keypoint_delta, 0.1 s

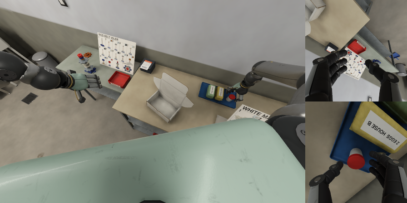R 647 704 423, 17 99 3, -18 0 98, 65, tips 0 -42 145, 23 41 147, 0 41 147, -23 41 146. L -332 455 346, 9 84 53, -96 22 -19, 44, tips 0 32 145, 23 -31 147, 0 -30 146, -23 -30 146. Base. Head -11 62. Camera 768, 0 88 47, 100 0 0

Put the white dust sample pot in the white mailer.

R500514499501501497499500505t500500500i500500500m500500500r500500500 L500500500496501499504499500t500500500i500499500m500500500 B500500500
